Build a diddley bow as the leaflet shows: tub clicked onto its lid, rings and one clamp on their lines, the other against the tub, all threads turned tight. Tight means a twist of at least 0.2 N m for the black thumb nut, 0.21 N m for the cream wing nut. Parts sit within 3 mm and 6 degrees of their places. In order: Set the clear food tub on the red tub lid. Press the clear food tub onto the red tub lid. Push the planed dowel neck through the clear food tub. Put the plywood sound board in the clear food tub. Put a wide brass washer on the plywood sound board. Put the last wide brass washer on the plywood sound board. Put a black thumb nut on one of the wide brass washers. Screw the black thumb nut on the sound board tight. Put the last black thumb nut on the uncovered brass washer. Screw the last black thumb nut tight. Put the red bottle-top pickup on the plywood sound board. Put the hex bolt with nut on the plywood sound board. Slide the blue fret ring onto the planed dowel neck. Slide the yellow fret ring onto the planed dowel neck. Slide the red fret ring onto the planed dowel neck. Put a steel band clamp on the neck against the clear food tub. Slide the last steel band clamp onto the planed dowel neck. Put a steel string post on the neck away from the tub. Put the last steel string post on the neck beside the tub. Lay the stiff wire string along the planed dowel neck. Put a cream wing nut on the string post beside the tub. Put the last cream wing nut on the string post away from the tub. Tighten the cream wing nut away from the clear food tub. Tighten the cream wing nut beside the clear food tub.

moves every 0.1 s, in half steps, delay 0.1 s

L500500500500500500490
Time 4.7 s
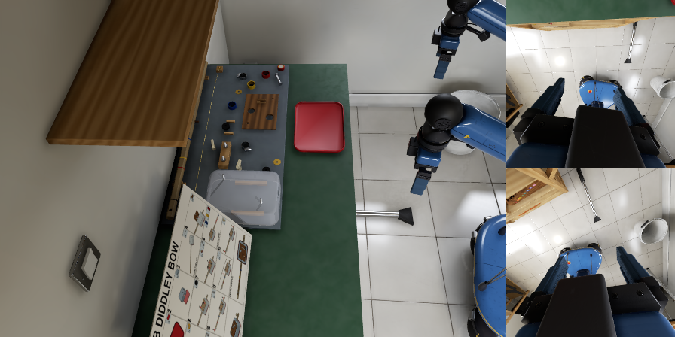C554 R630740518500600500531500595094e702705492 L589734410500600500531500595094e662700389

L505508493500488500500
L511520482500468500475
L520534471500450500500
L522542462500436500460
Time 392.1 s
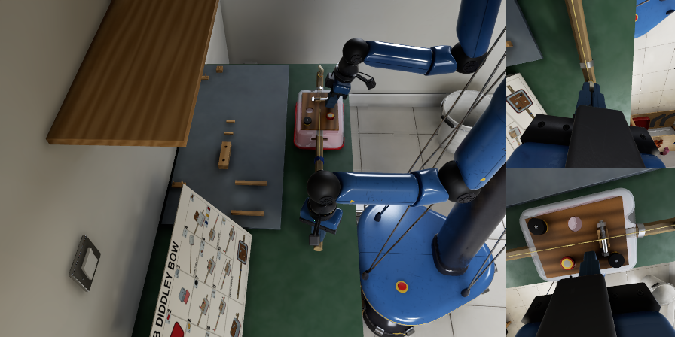C554 R545768508474597503510500599000e639717500 L525765386500600500589500455007e604717393

R498508500 L493504507
hold
R498508498
hold
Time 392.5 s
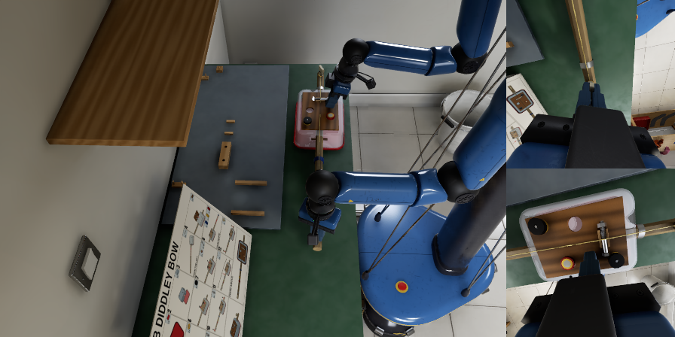C554 R545768508474597503510499599000e639717500 L525765386500600500589499454007e603717393

hold
R498510498 L497504509
L494504511
R498508498
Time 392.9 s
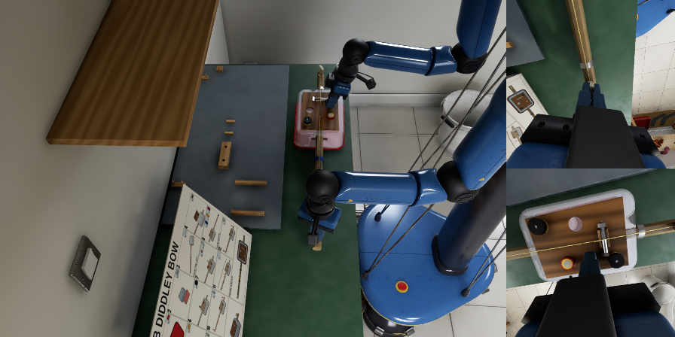C554 R545768508474597504510499599000e639717500 L524765387500600499589499454007e602717393

hold
R496510499
hold
hold
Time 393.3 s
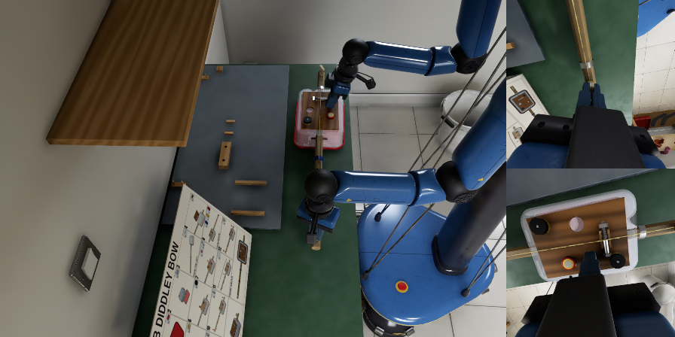C554 R545768508474597503510499599000e639717500 L524765387500600499589500454007e602717393

R498508498 L498506511
L496506513
R498510500 L496504511
hold
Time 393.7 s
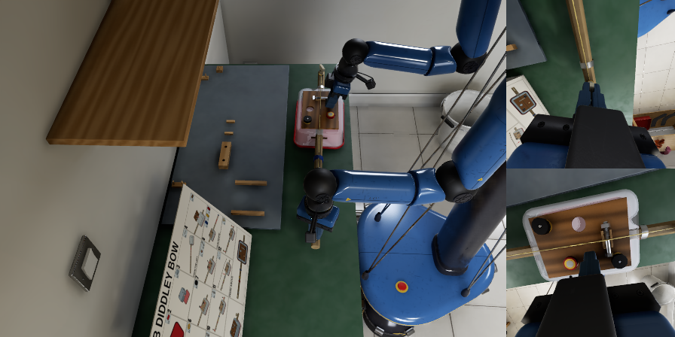C554 R545768508474597503510499599000e639717500 L523765388500600499589499454007e602717393

hold
L499504506498498500508
hold
L499506506498500500510
L499506506498500500503
L499504506500500500508
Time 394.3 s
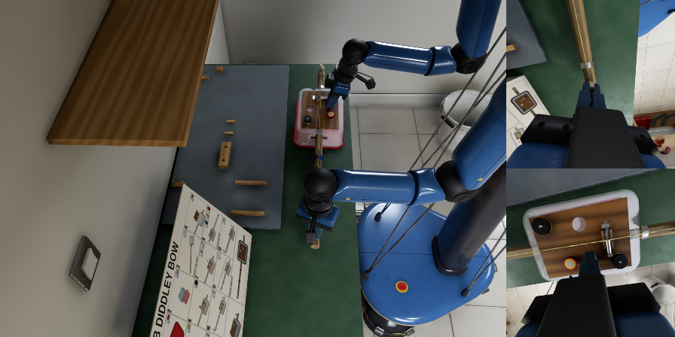C554 R545768508474597503510500599000e639717500 L523766389500600499589499454017e602717393

hold
hold
L498500498498498500510
hold
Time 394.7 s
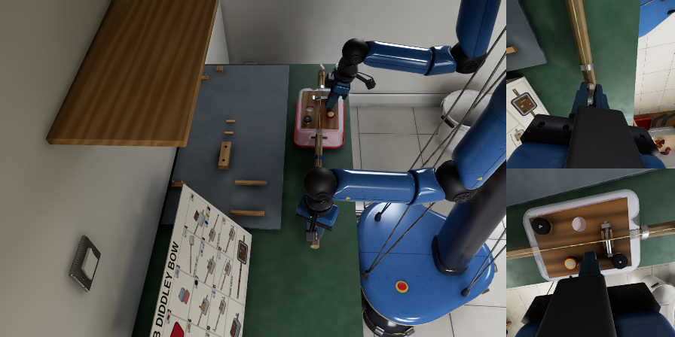C554 R545768508474597503510500599000e639717500 L523766389500600499589500454019e602717393

hold
R500506500 L498500500500500500505
R500484500
R500458498
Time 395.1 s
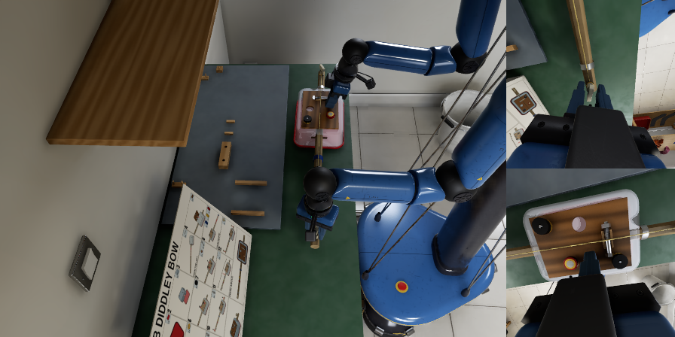C554 R545767508474597503510500599000e639717500 L523766389500600499589500455024e602717393

R496440490 L500500500
R496438476498500500510
R493454444498500502508
R488474413501500504513
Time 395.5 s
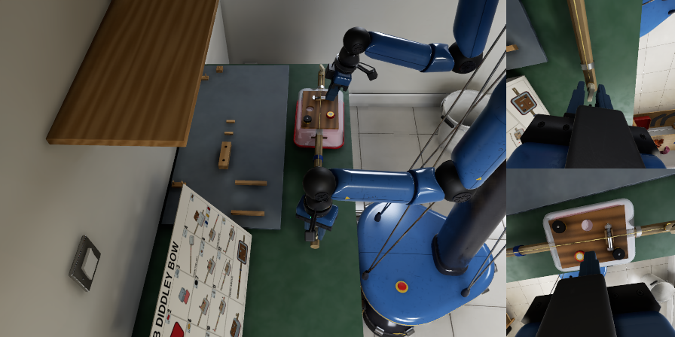C554 R544754502473596502511501599000e637717502 L523766389500600499589500455024e602717393

R485486393
R484490385501502504514 L500496500
R484492383 L500474500502498500500
R484492383499500504506 L502452502504490501500
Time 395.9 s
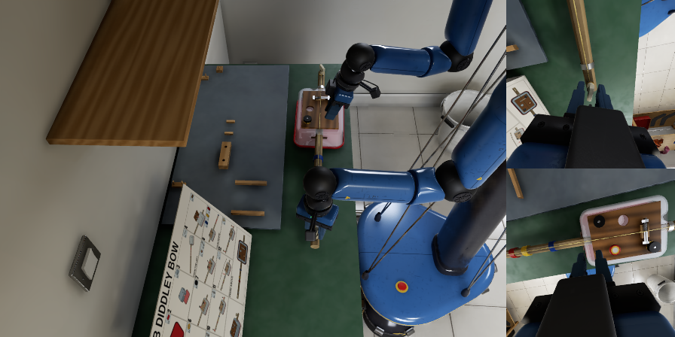C554 R540752477471596504512500599020e629718503 L523763389500600499589500455024e602717393

R483492381499500504500 L509460505511466504500
R483492381499500504506 L517480507519442505500
R484492383 L519490507521430507500
R484492387500500502504 L517492507524426508500
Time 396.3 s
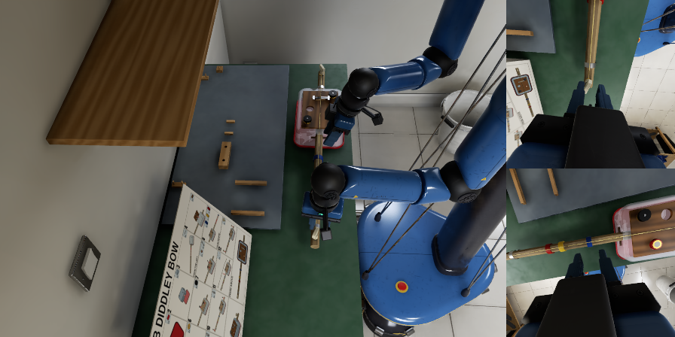C554 R537750451468595504512500599032e616717495 L526757390494599510599507492024e607717393

R487494405501500504500 L517492507524426510500
R491494429 L517492507524426508500
R496496462 L518492509524426508500
R498498490498500500500 L517490507524424508500
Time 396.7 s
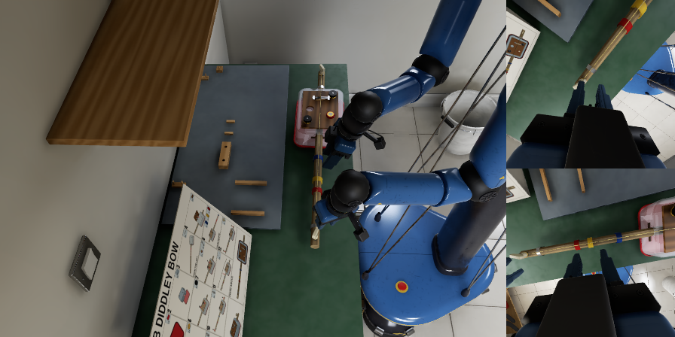C554 R534749436466594505512499599036e610716488 L529756391480596520590510542024e616718394

R500500502 L519490505524426508500
L517492503524428508503
L514492502520436509500
L510494500515450506500
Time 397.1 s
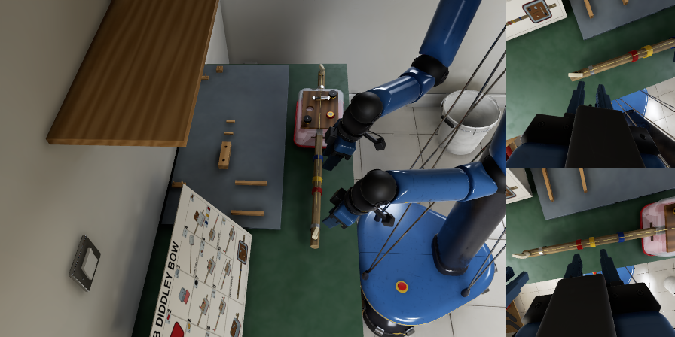C554 R534749436466594504512500599036e609715487 L533754392462590520553503585024e630717397

L506498501511472502500
hold
hold
hold
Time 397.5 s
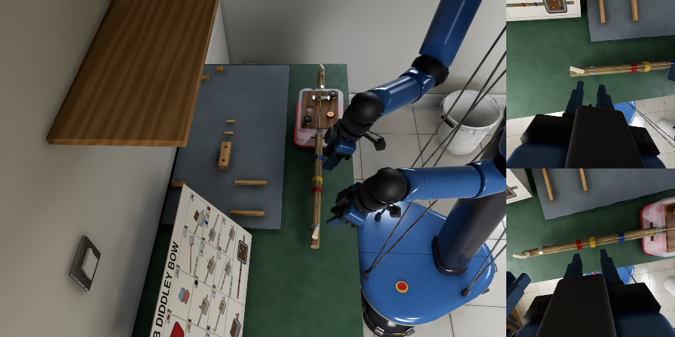C554 R534749435466594504512500599036e609715487 L534753392457588518537499593027e636716398

hold
hold
R505502534500500500496 L495506509493518497500
R511504569500500498489 L491512520487536494503
R514506601499500496500 L487518530482550491500
